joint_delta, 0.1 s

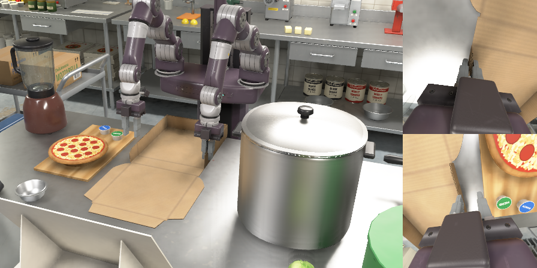R joints -4 43 -8 112 -1 29 4, 483 -163 943, 8 0 -100, -1 -100 0, 34. L joints -9 46 -4 114 -1 18 9, 466 129 895, 9 -1 -100, 0 -100 1, 11. Torso joints 726. Base. Camera 1792 568 1681, -84 -29 -45, -33 94 1

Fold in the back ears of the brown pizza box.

R516565488401499545485500 L498501500499487502512489 B500500500
